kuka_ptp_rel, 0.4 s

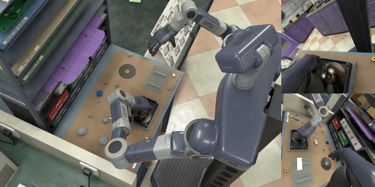R joints 78 56 -64 116 81 -91 -23, 396 -253 1106, 0 0 -100, 64 77 0, 96, tips 15 -12 123, 21 106 124, 4 106 125, -13 107 122, -28 104 102. L joints 21 67 -104 72 111 -69 -92, 381 16 898, -2 2 -100, 71 71 0, 21, tips 17 -22 107, 17 -71 108, 6 -44 66, -10 -41 59, -22 -41 53. Torso joints 692. Base. Camera 129 654 2359, 18 -45 -88, -91 -42 3

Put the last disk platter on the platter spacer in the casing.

L: PTP_REL {A1 0.32, A2 0.55, A3 0.38, A4 0.84, A5 0.06, A6 -0.43, A7 0.66}
L: GRIP(21.3)
L: SET_middle({middle_x 0.0, middle_y 0.3, middle_z 4.4})
L: SET_ring({ring_x 0.1, ring_y 0.6, ring_z 2.4})
L: SET_little({little_x -0.2, little_y 0.3, little_z 2.8})
